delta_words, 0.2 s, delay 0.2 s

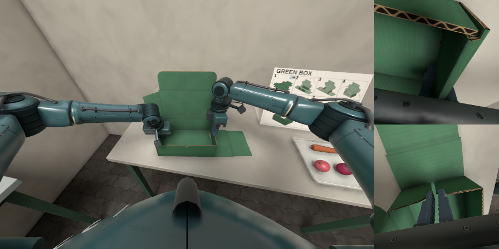R 125 423 379, 0 99 -10, 0 -10 -99, 8. L -126 478 401, 0 95 32, -100 0 2, 9. Base. Head 0 45. Camera 505, 0 70 71, 100 0 0

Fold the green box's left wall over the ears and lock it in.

R down 10 tipaway 0 open 2 L left 2 down 31 away 1 tipaway 0 close 1 B500500500
